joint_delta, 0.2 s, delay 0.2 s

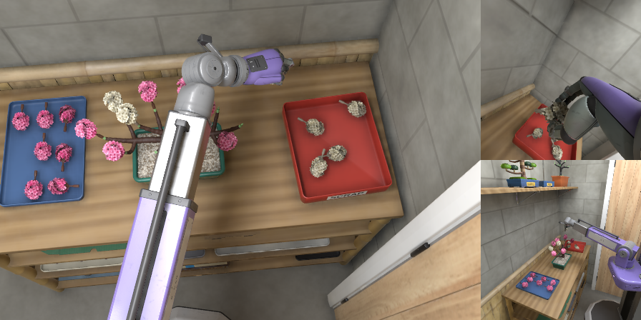R joints 36 102 136 -45 -66 68, 571 -526 1075, 14 -34 -93, -10 -94 32, 41, tips 15 16 122, 24 71 123, 6 73 123, -8 29 64, -17 31 56. Torso joints 601. Base. Camera 9 -212 2053, 36 -15 -92, -39 -92 0

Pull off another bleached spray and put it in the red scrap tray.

R583421533503629550485t501518496i499491498m500491498r500500499l500500501 B500500500
